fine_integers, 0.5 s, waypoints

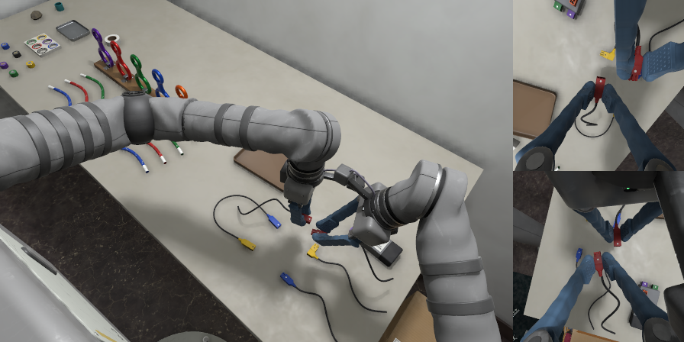R 461 -135 900, -14 47 -87, 96 26 -1, 13. L 486 -70 869, 2 -6 -100, -99 -17 -1, 13. Camera 134 -207 1525, 48 35 -81, 60 -80 1
46144,-13537,90037,-16378,-21439,-4234,1263,48640,-6976,86877,23792,-20002,739,1277

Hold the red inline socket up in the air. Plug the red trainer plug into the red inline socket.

49497,-12575,90151,-17504,-20792,-4538,659,48589,-7084,89826,23774,-19984,655,0
